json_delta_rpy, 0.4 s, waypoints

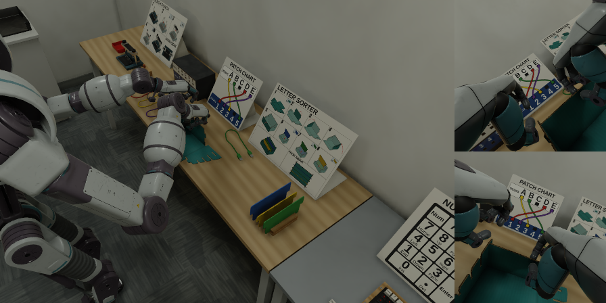R 671 89 84, 6 17 -98, 99 -11 4, 0, tips 23 48 130, 27 78 134, 9 55 80. L 716 214 114, 36 -9 -93, -90 24 -37, 11, tips 24 -35 133, 26 -79 135, 8 -54 92. Base. Camera 77 -884 1052, 44 56 -70, 79 -62 0

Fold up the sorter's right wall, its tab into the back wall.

{"right": {"position": {"x": 3.1, "y": -19.2, "z": 24.4}, "rotation": {"roll": -1.1, "pitch": -0.4, "yaw": 4.0}, "grip": 0.20, "thumb": {"thumb_x": 0.8, "thumb_y": -20.3, "thumb_z": 3.8}, "index": {"index_x": -1.6, "index_y": 12.7, "index_z": 1.3}, "middle": {"middle_x": 0.0, "middle_y": -0.4, "middle_z": 11.0}}, "left": {"position": {"x": -8.0, "y": -9.2, "z": 14.2}, "rotation": {"roll": -1.7, "pitch": 4.3, "yaw": 4.6}, "grip": 0.00, "thumb": {"thumb_x": -0.1, "thumb_y": -8.7, "thumb_z": -2.7}, "index": {"index_x": 0.8, "index_y": 8.3, "index_z": -2.7}, "middle": {"middle_x": 0.0, "middle_y": 0.6, "middle_z": -2.1}}, "base": {"forward": 0.2, "left": 0.0, "turn_left": 0.0}}
